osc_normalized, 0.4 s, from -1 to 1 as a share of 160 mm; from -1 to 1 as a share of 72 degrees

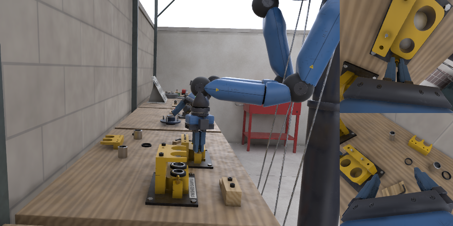R 433 -256 137, 72 16 -67, 43 -86 26, 94. L 458 -1 64, 0 0 -100, -100 -1 0, 11. Base. Camera 863 969 348, -28 -95 -15, -96 28 3

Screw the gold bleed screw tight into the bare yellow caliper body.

[0.000, 0.000, 0.000, 0.000, 0.000, 0.000, -1.00, -0.003, 0.000, -0.001, 0.000, 0.005, -0.653, 0.83, 0.000, 0.000, 0.000]
